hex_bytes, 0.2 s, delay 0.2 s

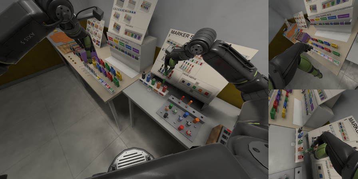R 190 321 423, -1 100 0, -23 0 97, 1, tips 15 35 124, 16 55 126, 7 45 63, -10 43 56, -22 42 51. L -212 223 420, 0 100 0, 22 0 -98, 96, tips 15 12 123, 21 -106 124, 4 -106 125, -13 -107 122, -28 -104 102. Base. Camera 523, 0 75 66, 100 0 0

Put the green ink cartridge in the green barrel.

8918D28448017F885AFFF8008008008008008008008008008008008008008008007FC801800800800800000800800800800800800800800800800800800800800800800800800
